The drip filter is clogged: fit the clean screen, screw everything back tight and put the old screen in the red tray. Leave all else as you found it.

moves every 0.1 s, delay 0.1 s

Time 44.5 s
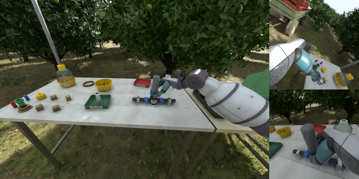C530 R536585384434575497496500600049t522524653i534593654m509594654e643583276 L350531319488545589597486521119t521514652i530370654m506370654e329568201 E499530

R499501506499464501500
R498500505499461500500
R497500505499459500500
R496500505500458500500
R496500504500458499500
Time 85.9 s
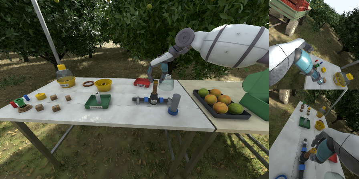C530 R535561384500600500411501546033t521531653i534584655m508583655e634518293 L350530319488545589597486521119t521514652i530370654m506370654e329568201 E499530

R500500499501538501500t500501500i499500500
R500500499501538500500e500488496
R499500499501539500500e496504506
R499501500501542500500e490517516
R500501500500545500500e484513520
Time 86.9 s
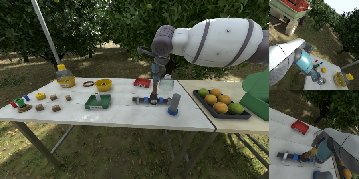C530 R534562384498600500546501589033t521531653i533585655m509585655e623511302 L350530319487545589597486521119t521514652i530370654m506370654e329568201 E499530

R499501501499561499500e437459521
R500499500500562498500e434450513
R500497500500562497500e433454509
R500497500499558498500e442468507
R500498501499544499500
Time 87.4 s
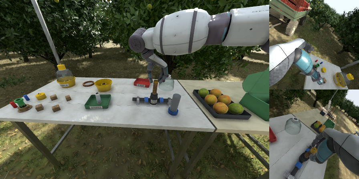C530 R534562384499600501600501501033t521531653i533585655m509585655e593493311 L350530319487545588597486521119t521514652i530370654m506370654e329568201 E499530

R501499502499530499500e477498506
R502501501499523499500e483499504
R501499500500522499500e483495502
R499500499500521500500e482489499
R499500500500518500500t500503500i500497500m500497500e475478494
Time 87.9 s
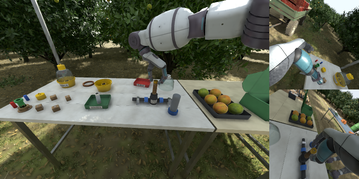C530 R534562384500600500584500445033t521531653i533585655m509585655e579489314 L350530319487545588597486521119t521514652i530370654m506370654e329568201 E499530

R501500500500512500500t500507500i500493500m500495500e477478493
R501499500t500505500m500495500e484484494
R500499500500499500500t500504500i500494500m500495500
R500500500500486500500t500504500i500500499m500495500
R500500500500464500500t500502499i500498499m500499499e511487490
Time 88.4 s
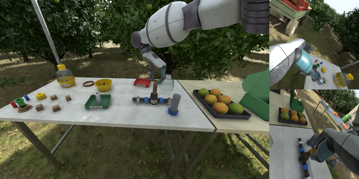C530 R534562384500600500573500431023t522537653i534580655m509579655e571481311 L350530319487545589597486521119t521514652i530370654m506370654e329568201 E499530

R500500500500447500500t500508497i499495498m500497498
R500499499500442500500t501514496i499491498m500494497e543498488
R500499498500441500500t501516496i499490498m499492497e563518492
R501499499500441500500e567522489
R501499499501440500500
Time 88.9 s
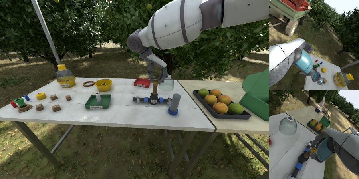C530 R534562384500600499599500510019t522540653i534579655m509578654e587480306 L350531319488545589597486520119t521514652i530370654m506370654e329568201 E499530

R501499499501440501500t501515495m500493497e562510474
R501499499500440501500
R501499500500442501500e559520472
R501500500500445501500
R501499500500451502500e544526478
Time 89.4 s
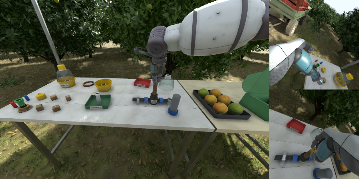C530 R534562384501600499538500592019t521539653i534577655m509578654e617488295 L350531319488545589597486520119t521514652i530370654m506370654e329568201 E499530

R501499500500457502500
R500499501500460502500e528533491
R500499501499461501500e524542498
R500499501499461501500e518546503
R500499501499462501500
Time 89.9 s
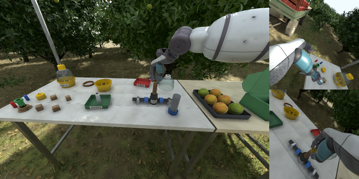C530 R534562384501600500461500592019t521538653i534577655m509577654e634504288 L350530319488545589597486521119t521514652i530370654m506370654e329568201 E499530

R500499501499462501500
R500499501499462501500
R500499501499462500500e490520516
R499499501499460500500
R499499501499456500500e475515527
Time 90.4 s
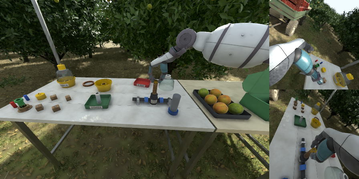C530 R535561384500600501411500546019t521538653i534577655m509577654e635519293 L350530319488545588597486521119t521514652i530370654m506370654e329568201 E499530

R499499501499458500500
R499499501499473500500
hold
R499499500
hold
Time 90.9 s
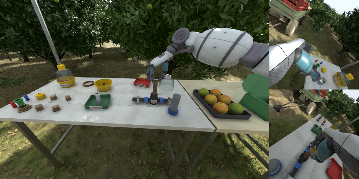C530 R535561384499600501400499493019t522538653i534577655m509576654e626525302 L350530319487545588597486521119t521514652i530370654m506370654e329568201 E499530

R499499500499500499500t500512497i499494498m500497499
R499499500500498499500t500503499i500498499m500499499
R499499501500497499500t500499500i500501500m500501500
R499499501500499499500
R500500500499507500500i500501500m500501500
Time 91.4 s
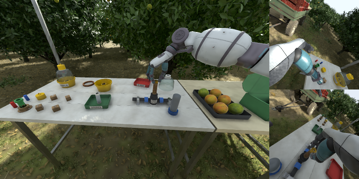C530 R535561385500600501400500491021t523536653i535578655m509577654e625525303 L350530319488545589597486521119t521514652i530370654m506370654e329568201 E499530

R500501499500523500500t499500500i500501500m500502500e518491485
R501500499500538500500t500498500i500503500m500504500
R501498498501544500500t500495500i499506500m500505501e526480472
R500499498501542501500t500495500m500505501
R499500498501539501500t499498500
